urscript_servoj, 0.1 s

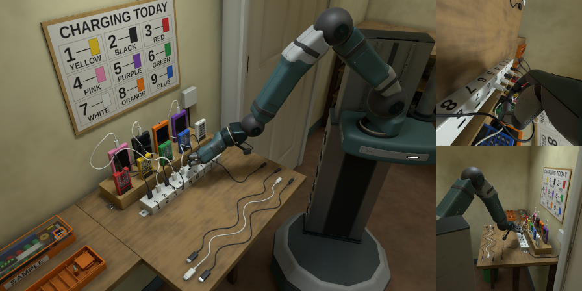R joints 67 38 113 -36 -71, 287 -605 85, -27 -81 -52, 95 -31 -2, 5, tips 18 30 106, 19 57 109, 7 45 64. Torso joints 594. Base. Camera 1095 -324 749, -79 -18 -59, -23 97 0
servoj([1.1705, 0.6708, 1.9646, -0.6241, -1.2356])
rq_move(241)
set_thumb([0.018, 0.030, 0.106])
set_index([0.019, 0.057, 0.109])
set_middle([0.007, 0.045, 0.064])
set_torso([0.594])
set_base([0.000, 0.000, 0.0000])

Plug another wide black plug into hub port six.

servoj([1.1820, 0.7069, 1.9354, -0.6323, -1.2345])
rq_move(255)
set_thumb([0.018, 0.033, 0.105])
set_index([0.020, 0.051, 0.106])
set_base([0.000, 0.000, 0.0004])
